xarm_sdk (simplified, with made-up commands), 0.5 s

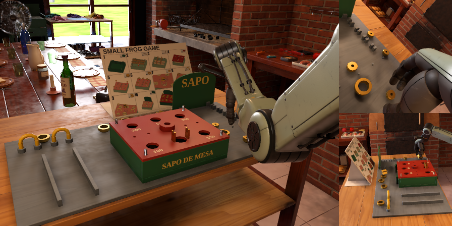R 749 -187 112, -1 1 -100, 49 -87 -1, 40, tips 20 27 148, 31 86 150, 8 86 150, -13 48 80. Base. Camera -85 308 522, 88 -27 -39, -28 -96 3
arm.set_servo_cartesian([748.6, -187.5, 111.6, -179.6, 0.2, 29.6])
arm.set_gripper_position(293)
arm.move_thumb(19.8, 26.8, 148.4)
arm.move_index(30.7, 85.6, 149.6)
arm.move_middle(8.0, 85.7, 150.3)
arm.move_ring(-13.3, 48.2, 80.0)
base.move(0.0, 0.0, 0.0)

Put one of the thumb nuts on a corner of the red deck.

arm.set_servo_cartesian([746.5, -237.9, 65.5, -180.1, 0.1, 23.8])
arm.set_gripper_position(295)
arm.move_thumb(19.9, 26.5, 148.5)
arm.move_index(30.6, 85.8, 149.7)
arm.move_middle(8.0, 86.0, 149.6)
arm.move_ring(-13.3, 48.1, 79.5)
